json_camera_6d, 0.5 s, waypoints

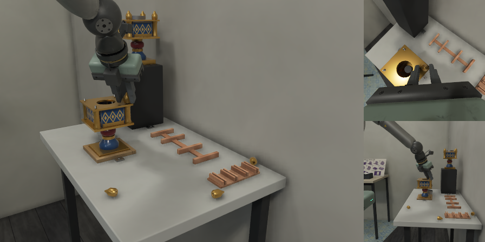R -142 -60 792, 8 66 75, 98 7 -16, 24. Base. Camera 357, 1 -95 -32
{"arm": {"position": [-0.142, -0.060, 0.792], "rotation": [0.157, -0.747, 0.646, 0.985, 0.068, -0.161], "gripper": 0.024}, "base": [0.000, 0.000, 0.000]}

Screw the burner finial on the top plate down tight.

{"arm": {"position": [-0.139, -0.063, 0.797], "rotation": [0.180, -0.319, 0.930, 0.984, 0.064, -0.169], "gripper": 0.024}, "base": [0.000, 0.000, 0.000]}
